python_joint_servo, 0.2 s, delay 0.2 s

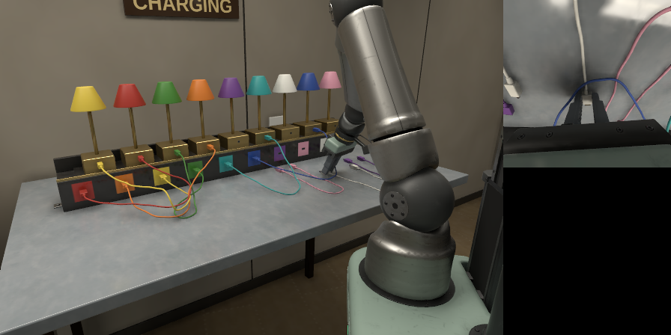R joints 45 26 -40 120 63 39 -98, 201 -469 19, 35 -23 -91, 54 84 0, 17. Torso joints 384. Base. Camera 177 584 377, 24 -92 -32, -97 -25 -3
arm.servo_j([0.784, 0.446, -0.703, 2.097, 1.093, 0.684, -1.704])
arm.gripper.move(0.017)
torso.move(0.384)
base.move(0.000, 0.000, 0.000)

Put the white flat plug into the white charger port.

arm.servo_j([0.715, 0.395, -0.746, 2.068, 0.989, 0.707, -1.570])
arm.gripper.move(0.000)
